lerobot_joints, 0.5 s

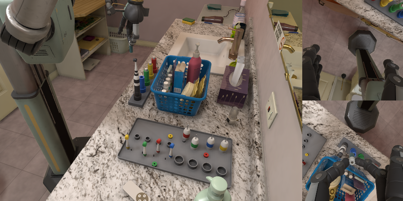R joints 142 23 -115 114 -68 51 69, 402 -89 302, -17 -1 -99, -32 94 5, 9, tips 0 -15 144, 23 86 142, 0 11 146, -23 79 145. L joints 159 49 -107 140 -80 55 -91, 301 207 345, 0 0 -100, 0 -100 0, 126, tips 0 76 145, 23 -74 147, 0 -74 147, -23 -74 147. Torso joints 762. Base. Camera 432 -914 670, 5 76 -64, 100 -6 0
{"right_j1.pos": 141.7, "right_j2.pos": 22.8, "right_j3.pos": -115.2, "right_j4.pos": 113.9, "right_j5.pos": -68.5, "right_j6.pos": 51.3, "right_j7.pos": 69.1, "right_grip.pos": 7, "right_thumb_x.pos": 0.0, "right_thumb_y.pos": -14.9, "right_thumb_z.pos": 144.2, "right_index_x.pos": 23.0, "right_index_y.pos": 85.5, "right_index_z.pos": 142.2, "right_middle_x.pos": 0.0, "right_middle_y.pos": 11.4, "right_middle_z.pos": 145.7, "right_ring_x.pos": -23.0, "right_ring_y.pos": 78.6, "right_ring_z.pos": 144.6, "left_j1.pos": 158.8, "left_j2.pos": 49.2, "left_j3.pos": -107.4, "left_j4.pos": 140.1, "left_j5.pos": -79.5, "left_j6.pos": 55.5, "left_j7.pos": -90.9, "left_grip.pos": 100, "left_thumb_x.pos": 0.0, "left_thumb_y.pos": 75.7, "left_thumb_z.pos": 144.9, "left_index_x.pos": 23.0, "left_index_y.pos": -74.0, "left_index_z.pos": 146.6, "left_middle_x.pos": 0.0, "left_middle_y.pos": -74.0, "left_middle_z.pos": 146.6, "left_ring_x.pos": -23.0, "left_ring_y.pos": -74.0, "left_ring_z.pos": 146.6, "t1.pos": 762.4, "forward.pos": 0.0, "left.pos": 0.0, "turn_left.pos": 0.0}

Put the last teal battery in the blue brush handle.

{"right_j1.pos": 131.3, "right_j2.pos": 17.4, "right_j3.pos": -117.8, "right_j4.pos": 107.8, "right_j5.pos": -64.9, "right_j6.pos": 42.3, "right_j7.pos": 70.8, "right_grip.pos": 0, "right_thumb_x.pos": 0.0, "right_thumb_y.pos": -5.4, "right_thumb_z.pos": 140.7, "right_index_x.pos": 23.0, "right_index_y.pos": 88.8, "right_index_z.pos": 139.8, "right_middle_x.pos": 0.0, "right_middle_y.pos": -2.5, "right_middle_z.pos": 139.7, "right_ring_x.pos": -23.0, "right_ring_y.pos": 77.8, "right_ring_z.pos": 145.1, "left_j1.pos": 158.9, "left_j2.pos": 49.3, "left_j3.pos": -107.3, "left_j4.pos": 140.1, "left_j5.pos": -79.6, "left_j6.pos": 55.6, "left_j7.pos": -90.9, "left_grip.pos": 100, "left_thumb_x.pos": 0.0, "left_thumb_y.pos": 75.7, "left_thumb_z.pos": 144.9, "left_index_x.pos": 23.0, "left_index_y.pos": -74.0, "left_index_z.pos": 146.6, "left_middle_x.pos": 0.0, "left_middle_y.pos": -74.0, "left_middle_z.pos": 146.6, "left_ring_x.pos": -23.0, "left_ring_y.pos": -74.0, "left_ring_z.pos": 146.6, "t1.pos": 761.6, "forward.pos": -0.2, "left.pos": 0.0, "turn_left.pos": 0.0}
